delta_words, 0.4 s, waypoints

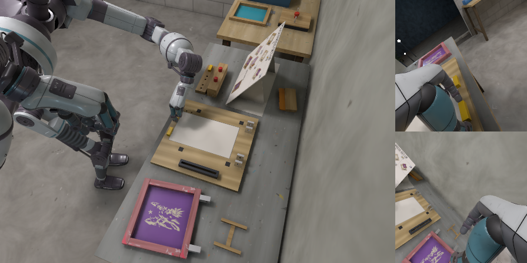R -230 479 338, 0 100 0, 100 0 0, 26, tips 22 26 153, 22 90 155, 9 54 93. L -90 958 764, -1 100 -4, 31 4 95, 30, tips 23 -24 153, 22 -92 155, 9 -56 78. Base. Camera 997, 0 82 57, 100 0 0

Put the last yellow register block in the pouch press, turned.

R right 0 open 1t500500501i500500500m500500500 L right 6 up 43 away 13 cw 1 close 1t499500500i500500500m500502508 B500500500
